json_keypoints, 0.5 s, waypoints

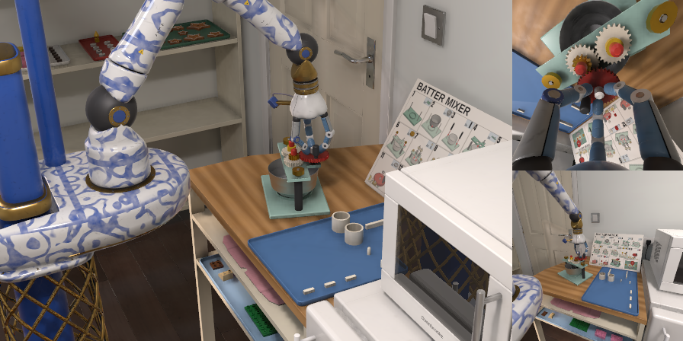R 525 -63 950, 8 -3 -100, 98 21 7, 21, tips 0 -17 146, 16 10 146, -17 10 147. Base. Camera -266 -1564 1753, 35 82 -45, 91 -41 -4
{"arm": {"points": [515.6, -58.6, 1069.3, 505.3, -67.1, 948.3, 545.5, -58.5, 951.2], "thumb": [0.0, -17.4, 146.0], "index": [16.1, 10.2, 146.5], "middle": [-16.5, 10.2, 146.6]}, "base": [0.0, 0.0, 0.000]}

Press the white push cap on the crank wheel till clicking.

{"arm": {"points": [523.7, -61.2, 1081.5, 507.0, -66.5, 961.0, 547.5, -57.9, 962.1], "thumb": [0.0, -18.3, 147.0], "index": [16.1, 9.1, 146.5], "middle": [-16.5, 9.2, 146.6]}}
